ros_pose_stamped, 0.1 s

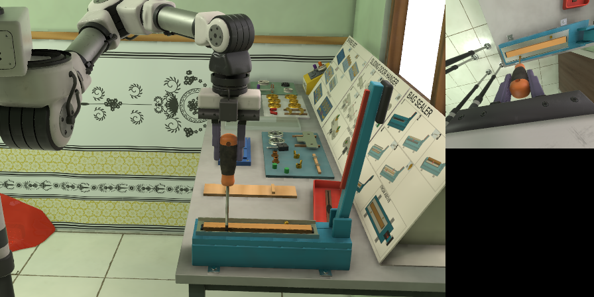R 576 -20 1055, 0 0 -100, 95 -33 0, 31. Base. Camera 311 -921 1423, 25 90 -36, 96 -27 1
pose: {position: {x: 0.5756, y: -0.0197, z: 1.0555}, orientation: {x: -0.814, y: -0.581, z: 0.002, w: 0.001}}
gripper: {position: 0.0315}
base: {forward: 0.0000, left: 0.0000, turn_left: 0.000}

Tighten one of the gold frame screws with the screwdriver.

pose: {position: {x: 0.5751, y: -0.0205, z: 1.0505}, orientation: {x: -0.864, y: -0.504, z: 0.002, w: 0.001}}
gripper: {position: 0.0220}
